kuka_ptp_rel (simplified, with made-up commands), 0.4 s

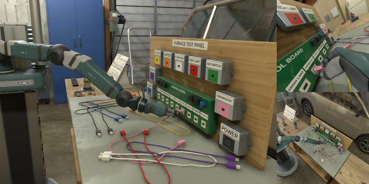R joints -56 85 42 -22 82, 514 749 60, -8 95 -29, 100 7 -4, 4, tips 15 33 124, 16 60 125, 7 45 63. Torso joints 658. Base. Camera 1405 291 395, -92 29 -24, 30 95 0

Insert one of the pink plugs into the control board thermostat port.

PTP_REL {A1 -0.32, A2 0.78, A3 -1.54, A4 0.91, A5 -0.03}
GRIP(0.0)
